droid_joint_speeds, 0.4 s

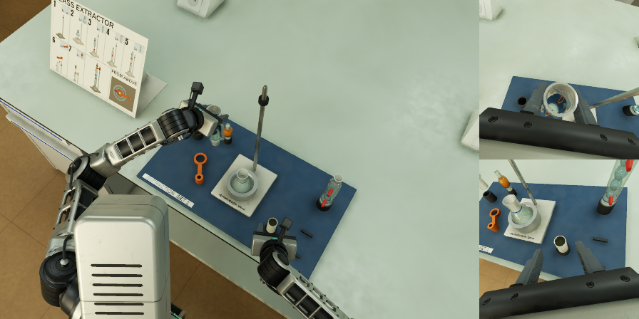R joints 62 44 -73 130 -144 76 58, 446 -79 136, 63 29 -72, 41 -91 0, 58. L joints 65 39 -43 98 -138 81 34, 618 218 263, 76 -7 -64, -10 -100 0, 44. Torso joints 417. Camera 81 -161 1193, 42 23 -88, 53 -85 3

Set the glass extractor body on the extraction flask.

[0.00, 0.00, 0.00, 0.00, 0.00, 0.00, 0.00, 0.47, 0.22, -0.39, -0.16, 0.21, -0.17, 0.46, 0.40, 0.65, 0.000]
